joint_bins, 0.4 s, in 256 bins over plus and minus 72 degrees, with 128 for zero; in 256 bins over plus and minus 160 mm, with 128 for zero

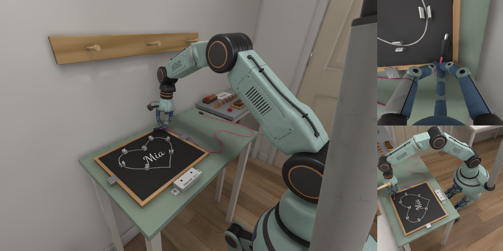R joints 9 36 71 10 62 20, 583 -63 814, 1 12 -99, 83 -55 -6, 0, tips 0 -10 148, 6 4 148, -3 4 147. Torso joints 129. Base. Camera -10 448 1271, 56 -66 -50, -75 -66 3

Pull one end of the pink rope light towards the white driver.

121 132 122 138 132 113 71 128 128 128 128 128 128 128 128 128 128 128 128 128
